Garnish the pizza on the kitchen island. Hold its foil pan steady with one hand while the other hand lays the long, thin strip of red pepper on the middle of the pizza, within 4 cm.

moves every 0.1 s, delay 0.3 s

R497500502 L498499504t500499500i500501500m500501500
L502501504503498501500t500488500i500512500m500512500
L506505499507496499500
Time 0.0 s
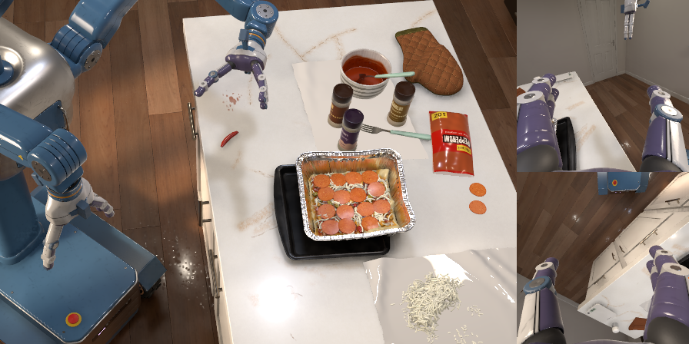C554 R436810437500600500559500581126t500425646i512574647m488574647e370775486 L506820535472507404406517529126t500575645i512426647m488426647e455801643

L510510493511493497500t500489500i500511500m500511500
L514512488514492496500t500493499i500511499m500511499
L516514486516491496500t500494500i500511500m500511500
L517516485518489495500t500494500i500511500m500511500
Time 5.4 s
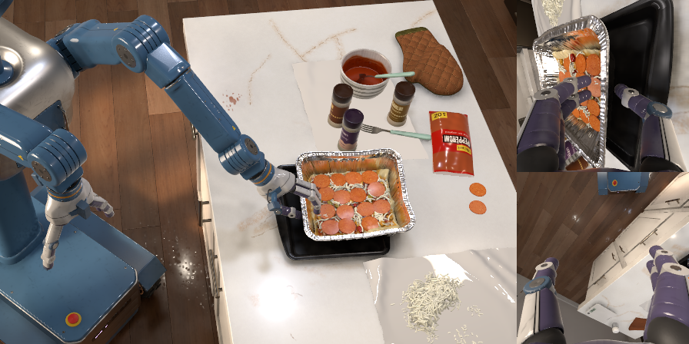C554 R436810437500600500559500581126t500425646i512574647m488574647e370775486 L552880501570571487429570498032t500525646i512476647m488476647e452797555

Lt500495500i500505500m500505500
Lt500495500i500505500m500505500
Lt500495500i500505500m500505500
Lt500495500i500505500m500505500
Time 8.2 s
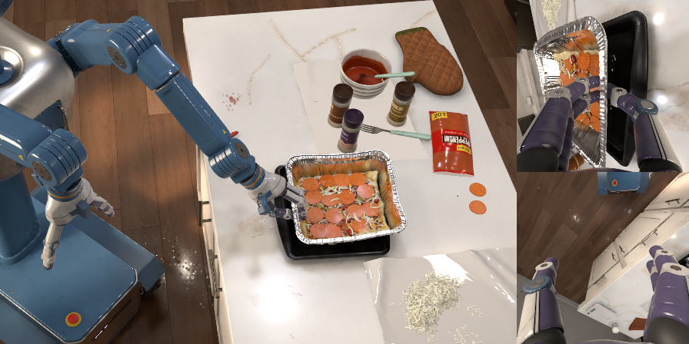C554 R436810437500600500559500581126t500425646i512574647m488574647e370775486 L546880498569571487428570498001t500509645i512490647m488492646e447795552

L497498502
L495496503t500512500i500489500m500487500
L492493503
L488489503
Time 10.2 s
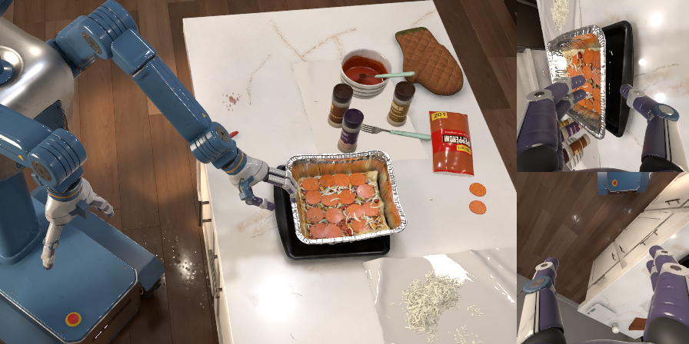C554 R436810437500600500559500581126t500425646i512574647m488574647e370775486 L536869500569571487428570498049t500534645i512467647m488467646e435786553

hold
hold
hold
hold
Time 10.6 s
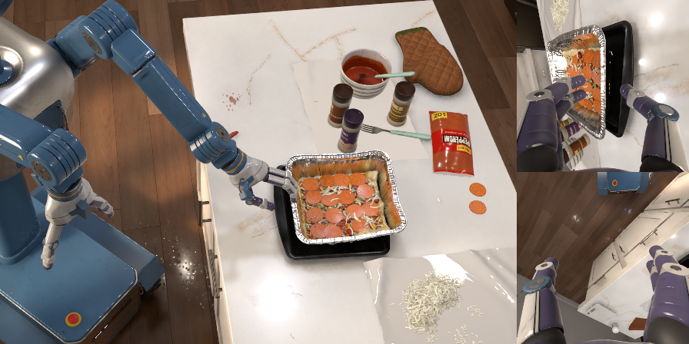C554 R436810437500600500559500581126t500425646i512574647m488574647e370775486 L536869500569571487428570498049t500534645i512467647m488467646e435786553

hold
hold
hold
hold
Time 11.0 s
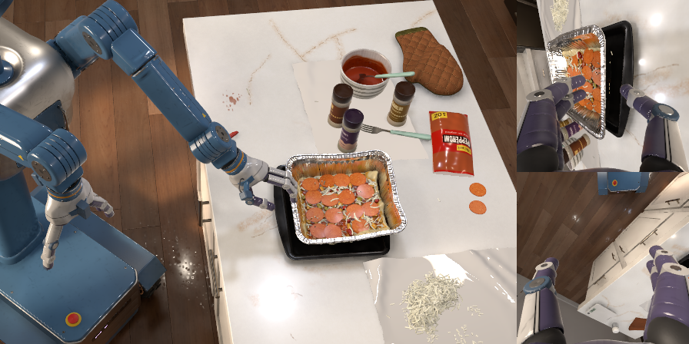C554 R436810437500600500559500581126t500425646i512574647m488574647e370775486 L536869500569571487428570498049t500534645i512467647m488467646e435786553

hold
hold
hold
hold
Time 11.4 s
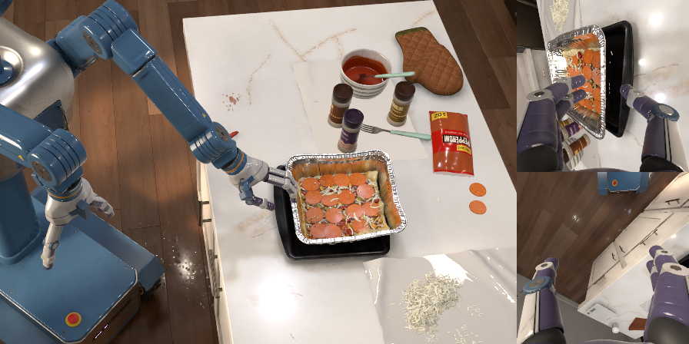C554 R436810437500600500559500581126t500425646i512574647m488574647e370775486 L536869500569571487428570498049t500534645i512467647m488467646e435786553

hold
hold
hold
hold
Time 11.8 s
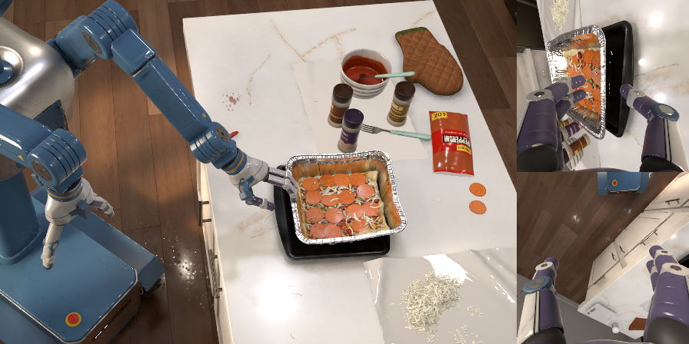C554 R436810437500600500559500581126t500425646i512574647m488574647e370775486 L536869500569571487428570498049t500534645i512467647m488467646e435786553

hold
hold
hold
hold
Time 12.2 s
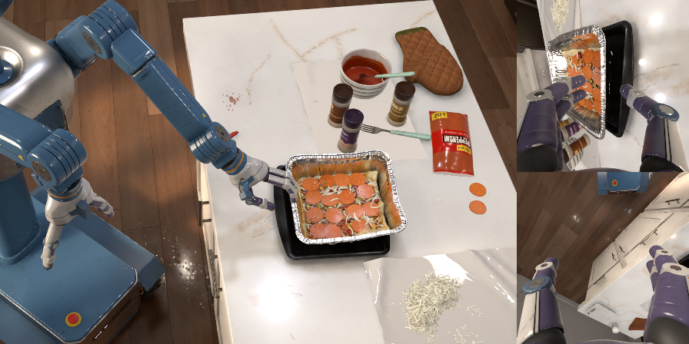C554 R436810437500600500559500581126t500425646i512574647m488574647e370775486 L536869500569571487428570498049t500534645i512467647m488467646e435786553

hold
hold
hold
hold
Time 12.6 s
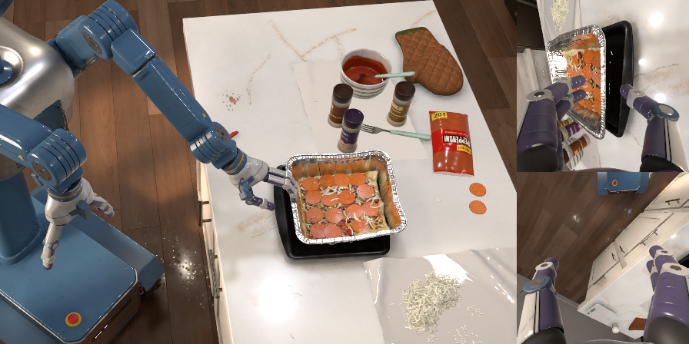C554 R436810437500600500559500581126t500425646i512574647m488574647e370775486 L536869500569571487428570498049t500534645i512467647m488467646e435786553

hold
hold
hold
hold
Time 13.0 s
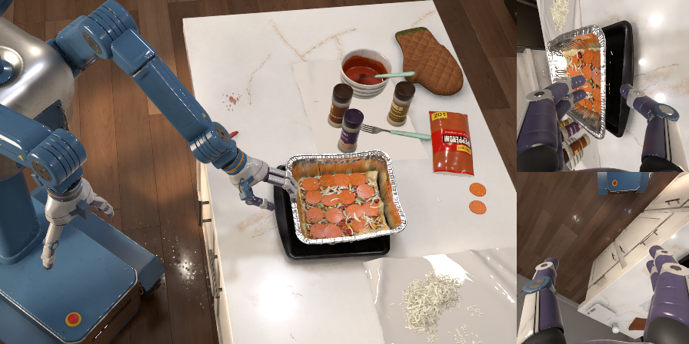C554 R436810437500600500559500581126t500425646i512574647m488574647e370775486 L536869500569571487428570498049t500534645i512467647m488467646e435786553

hold
hold
hold
hold
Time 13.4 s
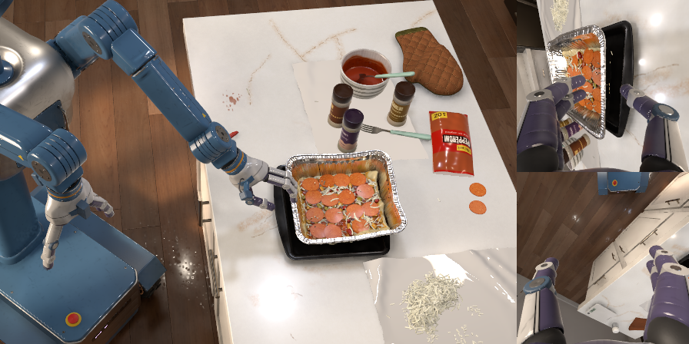C554 R436810437500600500559500581126t500425646i512574647m488574647e370775486 L536869500569571487428570498049t500534645i512467647m488467646e435786553

hold
hold
hold
hold
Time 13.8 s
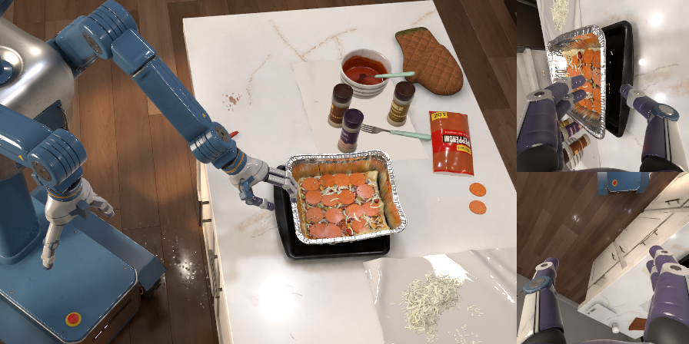C554 R436810437500600500559500581126t500425646i512574647m488574647e370775486 L536869500569571487428570498049t500534645i512467647m488467646e435786553

hold
hold
hold
hold
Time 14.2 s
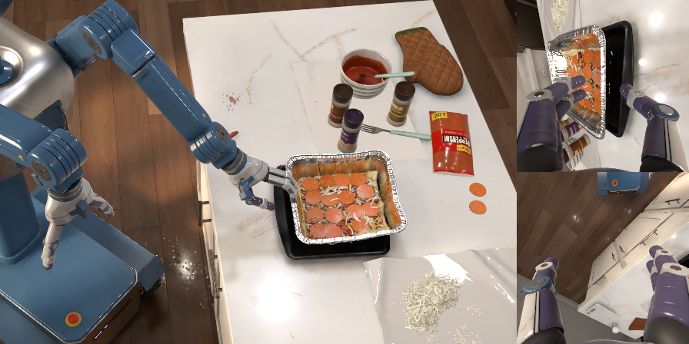C554 R436810437500600500559500581126t500425646i512574647m488574647e370775486 L536869500569571487428570498049t500534645i512467647m488467646e435786553

hold
hold
hold
hold
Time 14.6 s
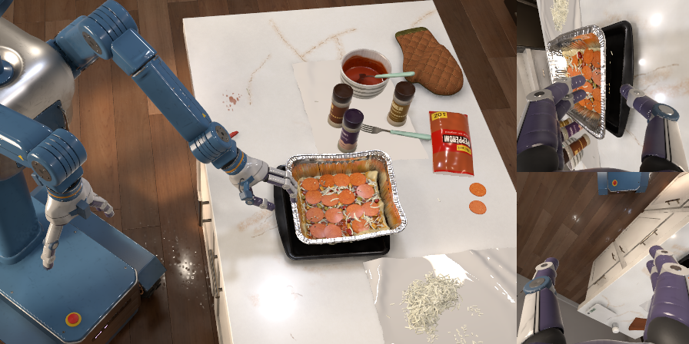C554 R436810437500600500559500581126t500425646i512574647m488574647e370775486 L536869500569571487428570498049t500534645i512467647m488467646e435786553

hold
hold
hold
hold
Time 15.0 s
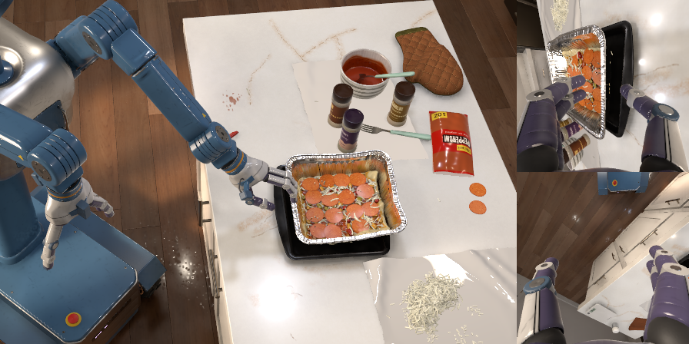C554 R436810437500600500559500581126t500425646i512574647m488574647e370775486 L536869500569571487428570498049t500534645i512467647m488467646e435786553

hold
hold
hold
hold
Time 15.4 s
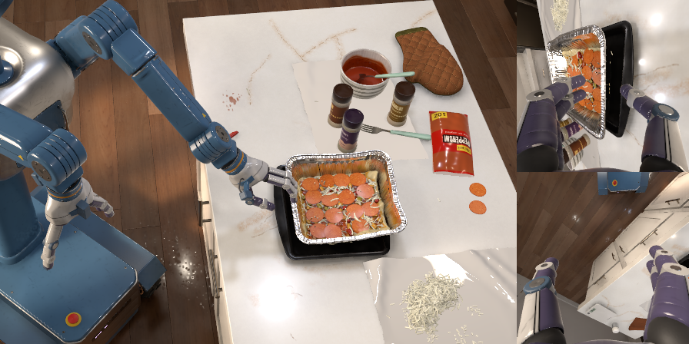C554 R436810437500600500559500581126t500425646i512574647m488574647e370775486 L536869500569571487428570498049t500534645i512467647m488467646e435786553

hold
hold
hold
hold
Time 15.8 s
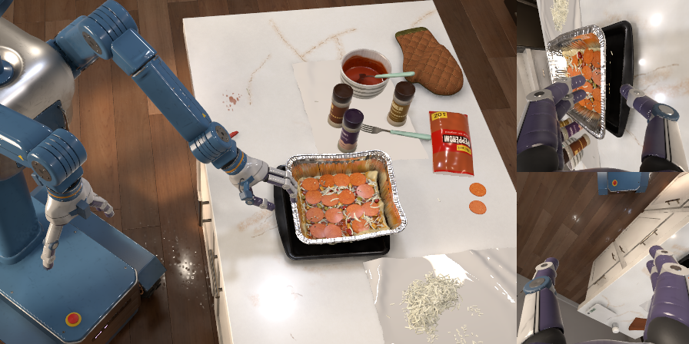C554 R436810437500600500559500581126t500425646i512574647m488574647e370775486 L536869500569571487428570498049t500534645i512467647m488467646e435786553

hold
hold
hold
hold
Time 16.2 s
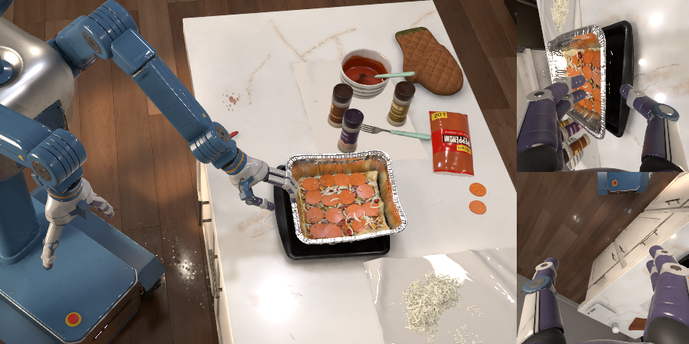C554 R436810437500600500559500581126t500425646i512574647m488574647e370775486 L536869500569571487428570498049t500534645i512467647m488467646e435786553

hold
hold
hold
hold
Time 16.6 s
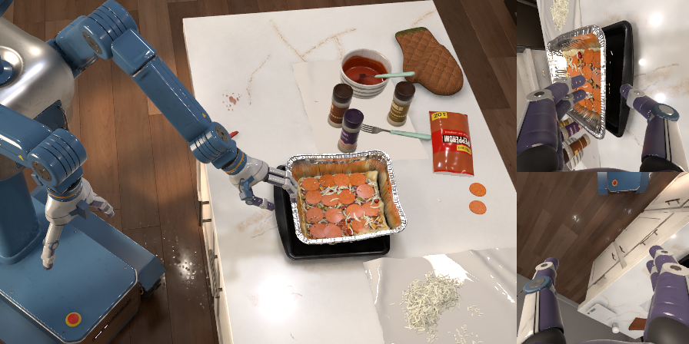C554 R436810437500600500559500581126t500425646i512574647m488574647e370775486 L536869500569571487428570498049t500534645i512467647m488467646e435786553

hold
hold
hold
hold
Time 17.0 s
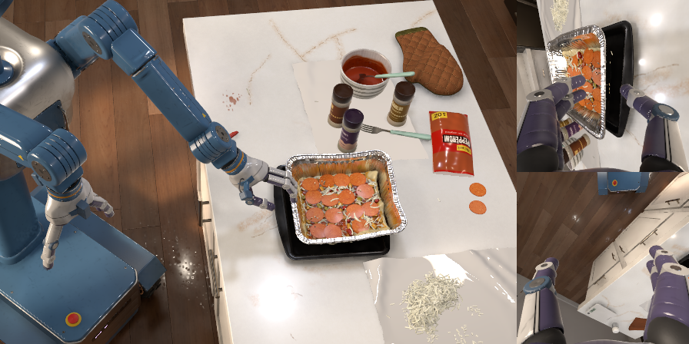C554 R436810437500600500559500581126t500425646i512574647m488574647e370775486 L536869500569571487428570498049t500534645i512467647m488467646e435786553

hold
hold
hold
hold
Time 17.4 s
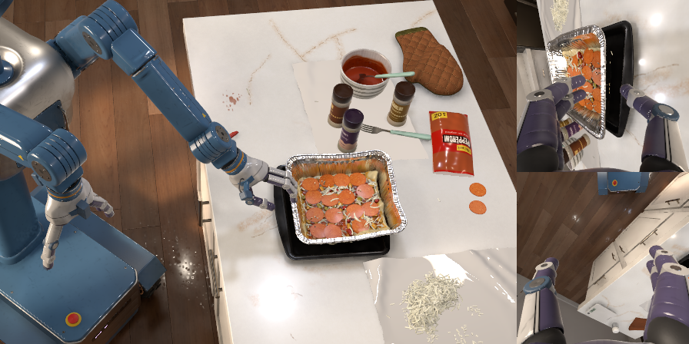C554 R436810437500600500559500581126t500425646i512574647m488574647e370775486 L536869500569571487428570498049t500534645i512467647m488467646e435786553

hold
hold
hold
hold
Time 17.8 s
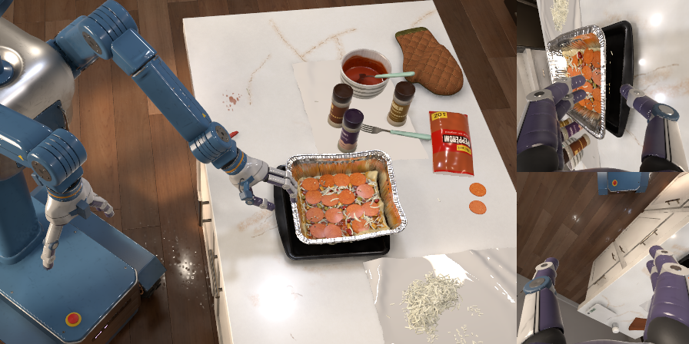C554 R436810437500600500559500581126t500425646i512574647m488574647e370775486 L536869500569571487428570498049t500534645i512467647m488467646e435786553

hold
hold
hold
hold
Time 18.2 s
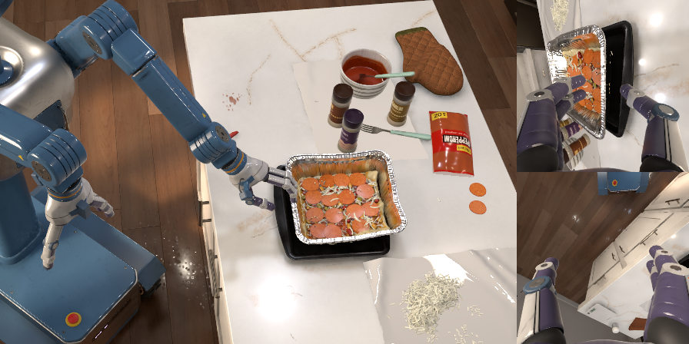C554 R436810437500600500559500581126t500425646i512574647m488574647e370775486 L536869500569571487428570498049t500534645i512467647m488467646e435786553

hold
hold
hold
hold
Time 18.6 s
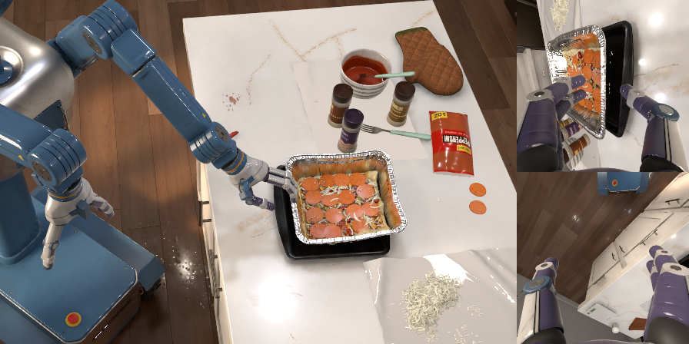C554 R436810437500600500559500581126t500425646i512574647m488574647e370775486 L536869500569571487428570498049t500534645i512467647m488467646e435786553

hold
hold
hold
hold
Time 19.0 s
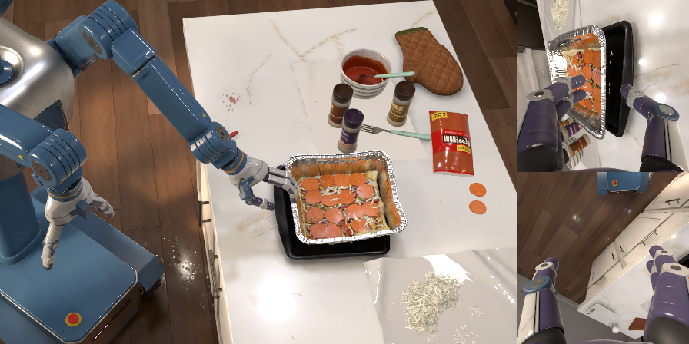C554 R436810437500600500559500581126t500425646i512574647m488574647e370775486 L536869500569571487428570498049t500534645i512467647m488467646e435786553

hold
hold
hold
hold
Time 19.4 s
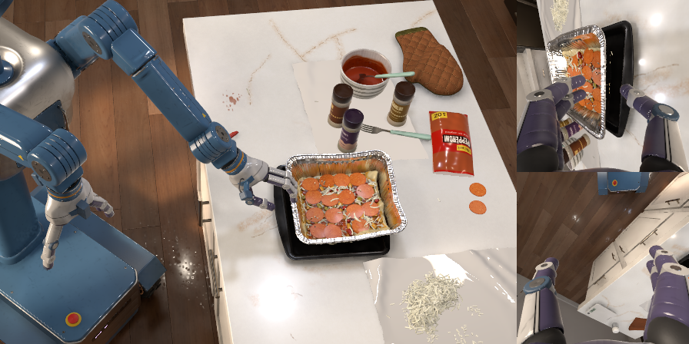C554 R436810437500600500559500581126t500425646i512574647m488574647e370775486 L536869500569571487428570498049t500534645i512467647m488467646e435786553

hold
hold
hold
hold
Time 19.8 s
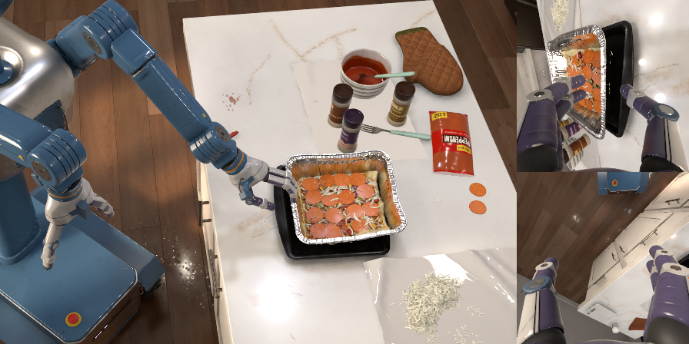C554 R436810437500600500559500581126t500425646i512574647m488574647e370775486 L536869500569571487428570498049t500534645i512467647m488467646e435786553

hold
hold
hold
hold
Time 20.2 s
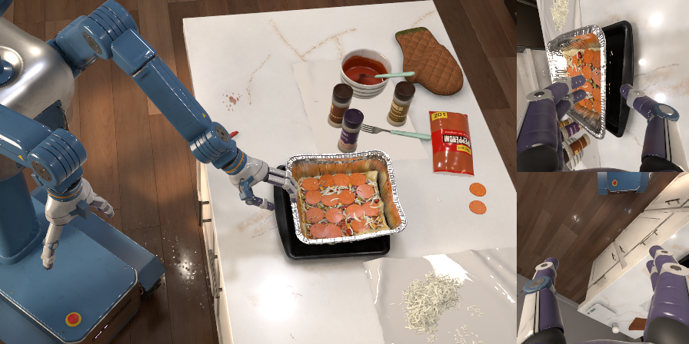C554 R436810437500600500559500581126t500425646i512574647m488574647e370775486 L536869500569571487428570498049t500534645i512467647m488467646e435786553

hold
hold
hold
Lt500504501i500496501m500496501
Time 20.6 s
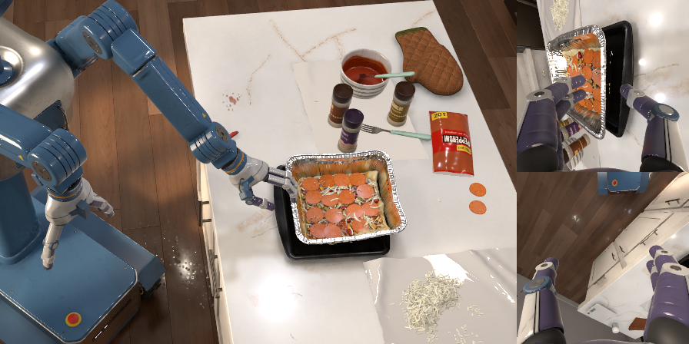C554 R436810437500600500559500581126t500425646i512574647m488574647e370775486 L536869500569571487428570498049t500534645i512467647m488467646e435786553

Lt500514503i500485503m500485503
Lt500526504i500471503m500475503
Lt500535500i500469500m500466500
Lt500525498i500472497m500475498
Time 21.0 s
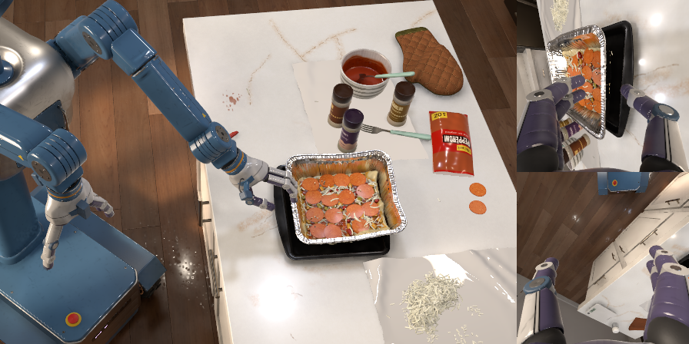C554 R436810437500600500559500581126t500425646i512574647m488574647e370775486 L536869500569571487428570498053t500536646i512466647m488466647e435786553

Lt500515497m500482497
Lt500508497
hold
Lt500503499
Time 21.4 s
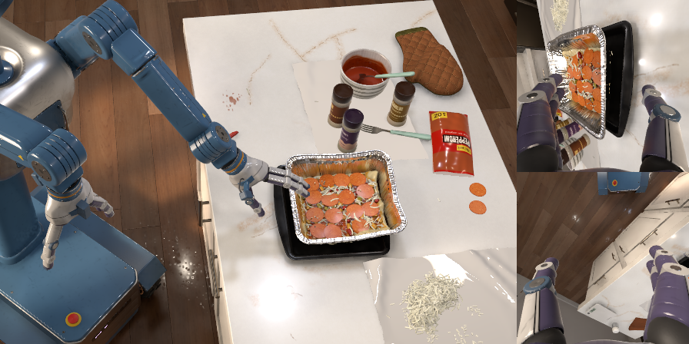C554 R436810437500600500559500581126t500425646i512574647m488574647e370775486 L536869500569571487428570498117t500568648i512434649m488434649e435786553

R501502503500500498500t500511500i500488500m500488500 L497499505500501500500t500489500i500512500m500512500
R507506505501500496500t500512500 L496500512502503501500t500487500
R513510508503501494500t500511499i500489499m500489499 L494501520503504502500i500510499m500510499
R517513510504501493500t500508499i500490499m500490499 L493502526504505503500t500492499i500509499m500509499
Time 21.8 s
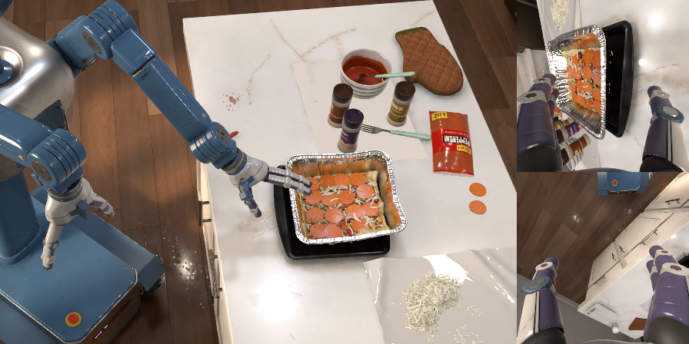C554 R436810437500600500559500581126t500425646i512573647m488573647e370775486 L536869500569571487428570498126t500576645i512426647m488426647e435786553

R521515511504501491500t500506500i500489500m500489500 L491502529505506504500t500494500i500510500m500511500
R524516511505502490500t500506500i500488500m500488500 L489503532505507505500t500493500i500511500m500512500
R526518512505502489500t500506500i500488500m500488500 L487503535505507505500t500494500i500512500m500512500
R527519513506503489500t500507500i500488500m500488500 L486503536506507505500t500493500i500511497m500511496
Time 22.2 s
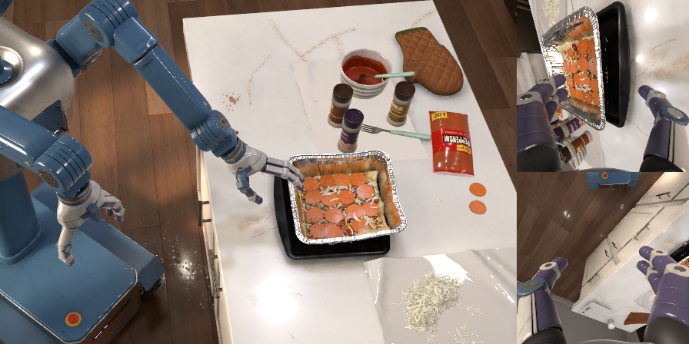C554 R444815440509600504559491580101t500440645i512557646m488557646e370775486 L534870509566574486426567506102t500561645i512442647m488441647e436783559

R527519514506503488500t500508500i500488500m500488500 L486504536506507506500t500493500i500511493m500512492
R527519513506503489500t500509500i500488500m500488500 L485504535506507506500t500492500i500512487m500513485
R527519513506503489500t500509500i500495500m500495500 L483505536507507507500t500491497i500512486m500512487
R527519513506504489500t500509500i500495500m500495500 L483506536508507508500t500491494i500511491m500510492
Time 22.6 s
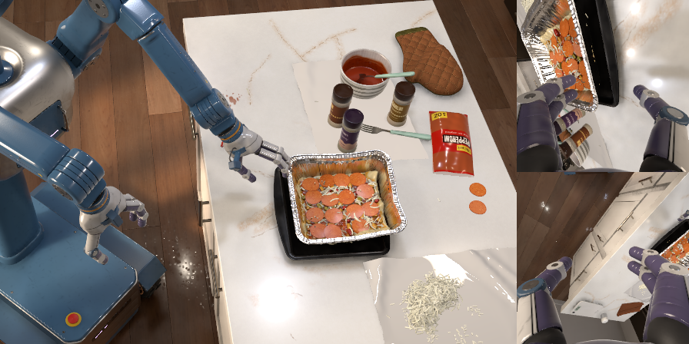C554 R456822444524597511560476577079t500447646i512543647m488543647e372775487 L529872523559580485423561520079t500553646i512456645m488457645e437777571

R527519514506504489500t500509500 L482507535508507509500t500491490i500510495m500510497
R528520514507504489500t500500499i500499500m500499500 L481508534508506509500t500488487i500510499m500511499
R527520514507504490500t500503499i500495499m500495499 L481509533508505510500t500489490i500506500m500505500
R526520513506504490500t500505500i500499500m500499500 L481509532509505512500t500491494i500505500m500505500
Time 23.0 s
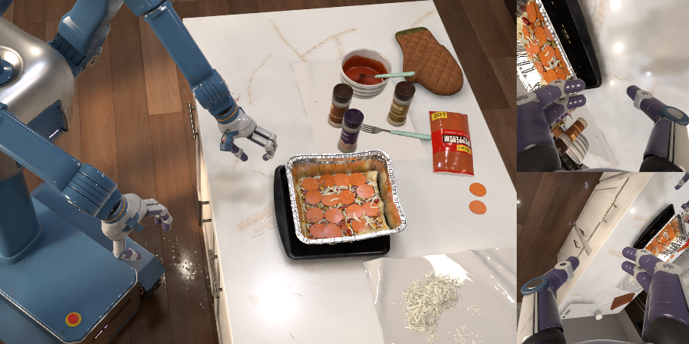C554 R469831449539590518559461571060t500458646i512535647m488535647e375776488 L522874537548587487420550534054t500542642i512471631m488471631e439774586

R526521514506503491500t500505500 L481509530509505513500t500494498i500504500
R526521514507503491500t500505500 L482509528508505513500t500495499
R527522514507504491500i500498500m500498500 L483508526507505512500t500495500
R526521514507504491500i500501500m500501500 L485507522506505511500t500495499
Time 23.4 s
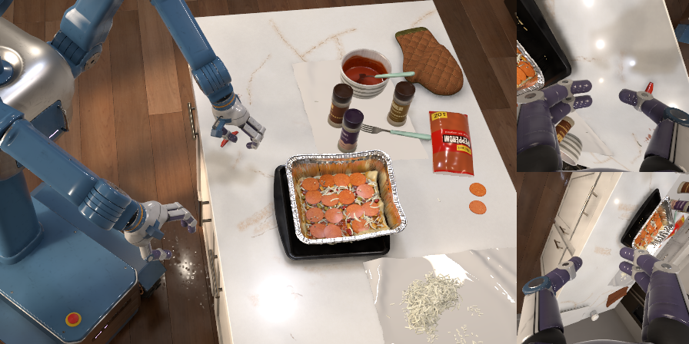C554 R482839454552582523556447563052t500463645i512532646m488532646e380779488 L514878550534594494418532546033t500529630i512479631m488479631e443775600

R525522515508504491500 L487505519505505511500t500495499i500502499m500502499
R525523515508504491500i500501500m500501500 L488504517504505510500t500499500i500501500m500501500
R525523515508504492500 L491504514502504509500t500498499i500502499m500502499
R524522515509503492500 L494505511501504508500t500499500i500499500m500499500
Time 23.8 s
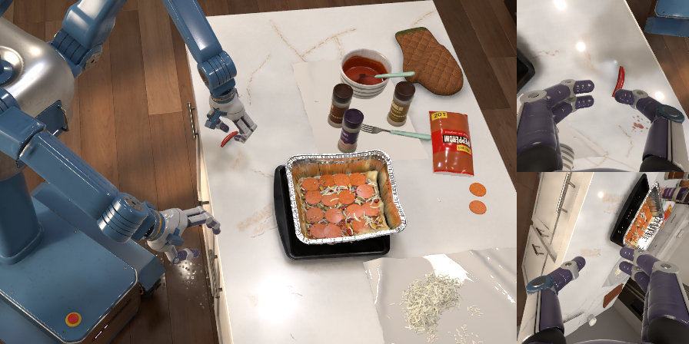C554 R494848460563573528552434554049t500466645i512532647m488532647e387783489 L508882559517599500418514556025t500523629i512481631m488481631e447778609

R525523516510503491500 L497505508499504507500
R525523515510503490500 L499505505498503506500t500499501
R525522515511504490500 L500503503498502504500
R524520515511504489500
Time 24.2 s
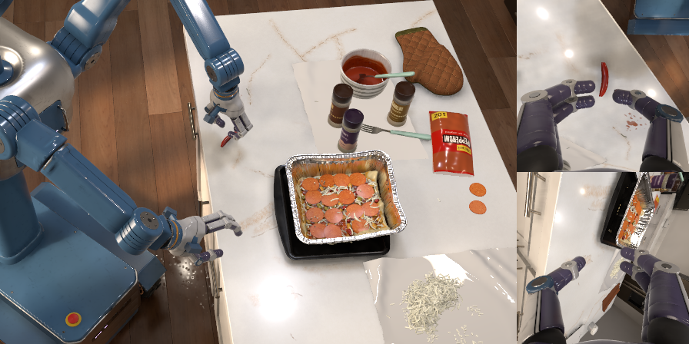C554 R506858465572561532547423543050t500466645i512533647m488533647e395790489 L505884564504600502422502562022t500521629i512482630m488482630e450781614

R522517514510503489500
R519515514509503490500
R517512513509504490500
R515510512508504491500
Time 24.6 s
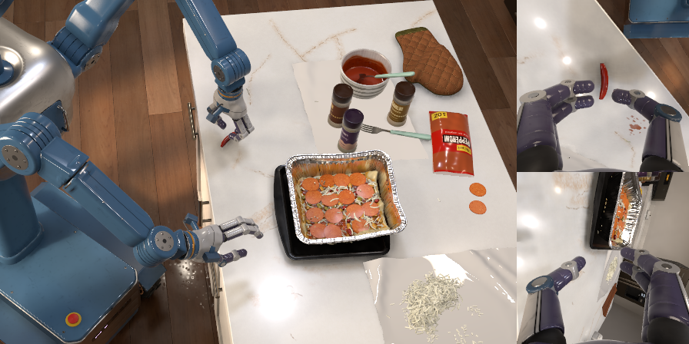C554 R518867470581545536537411528050t500466645i512533647m488533647e403800487 L505886564500600499423500564022t500520629i512481630m488481630e453783616

R513506510506503492500
R510504509505502493500
R508502508505502493500
R506501508504503494500
